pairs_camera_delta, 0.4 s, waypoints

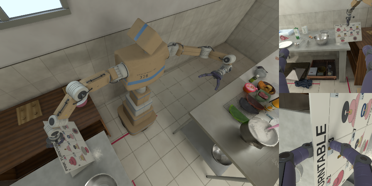R -583 363 886, -34 66 68, 72 -29 63, 14, tips 0 -16 144, 0 15 145. L 523 -81 959, -79 53 -31, -61 -67 41, 126, tips 0 75 146, 0 -74 147. Base. Camera 1235, 7 -52 -85

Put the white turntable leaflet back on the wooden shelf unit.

R: position x=+38 y=-30 z=+7 rotation rx=+1.1 ry=+1.2 rz=-0.7 grip=-14 thumb thumb_x=+0 thumb_y=+16 thumb_z=-7 index index_x=+0 index_y=-22 index_z=-11 | L: position x=+0 y=+0 z=+0 rotation rx=+0.0 ry=+0.0 rz=+0.0 | base forward=+0 left=+0 turn_left=+0.0
